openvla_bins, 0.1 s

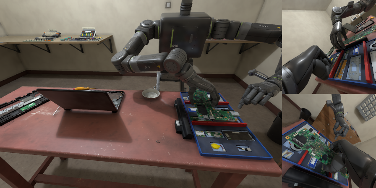R 259 37 541, 15 88 45, 98 -7 -20, 50, tips 16 16 123, 21 82 125, 4 80 124, -13 84 122, -28 79 109. L 401 50 504, -54 81 21, 73 33 60, 0, tips 22 -44 80, 18 -45 124, 6 -43 75, -10 -41 67, -22 -38 60. Base. Camera 399, -2 -84 -54

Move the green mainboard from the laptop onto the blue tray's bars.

133 134 130 126 125 126 94 128 128 128 128 128 128 128 128 128 128 128 128 128 128 128 128 128 128 128 128 128 0 128 128 128 128 128 128 128 128 128 128 128 128 128 128 128 128 128 128
